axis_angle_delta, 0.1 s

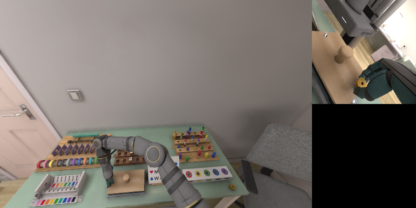R 312 368 72, 0 0 -100, -97 -24 0, 19, tips 13 24 104, 18 55 106, 3 56 105. Base. Camera 29 152 723, 84 -8 -53, -9 -100 0

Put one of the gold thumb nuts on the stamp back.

position: 0.0 0.1 -0.2; gripper: 0.4; thumb: 0.2 1.7 -0.5; index: -0.1 -1.2 -0.3; middle: 0.0 -0.5 -0.1
base: 0.0 0.0 0.0
